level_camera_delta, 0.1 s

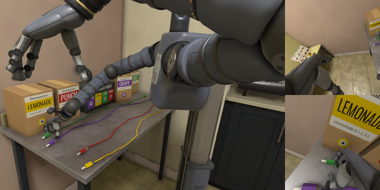R -450 526 808, -15 96 -24, -84 1 54, 27, tips 16 18 106, 16 76 107, 6 44 74, -10 40 66, -22 39 60. L -176 82 355, 0 100 0, 100 0 8, 96, tips 15 12 123, 21 -106 124, 4 -106 125, -13 -107 122, -28 -104 102. Base. Camera 523, 2 30 95, 100 -8 0

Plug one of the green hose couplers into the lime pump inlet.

R505499498500482501501t500500500i500501500m500500500r500500500l501499500 L500500500 B500500500
